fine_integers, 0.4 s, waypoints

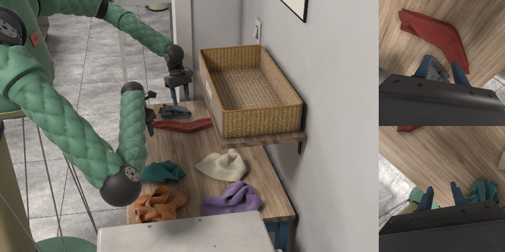R 487 34 901, 16 25 -96, 83 -56 -1, 43. L 655 279 896, 9 -16 -98, -91 -42 -2, 51. Base. Camera 495 -1550 1871, 9 85 -52, 99 -12 -3
48700,3394,90067,-26268,-13866,-3898,4250,65512,27867,89589,25630,-16492,2551,5086,0,0,0

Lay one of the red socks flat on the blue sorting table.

48260,1716,90102,-24463,-15983,-4244,4250,60723,26961,89196,21515,-22131,1084,5086,1,-3,-1
